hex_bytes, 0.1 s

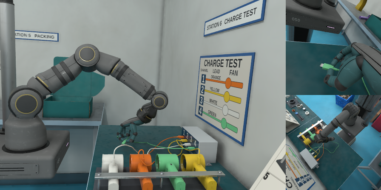R -54 308 826, -16 95 -27, -84 1 54, 3, tips 15 27 90, 16 47 92, 5 37 53. Base. Camera 356, 1 14 99, 100 -5 0

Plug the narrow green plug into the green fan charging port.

80972D78F7F76DA8E0FFF800800800800800800800800800800800800
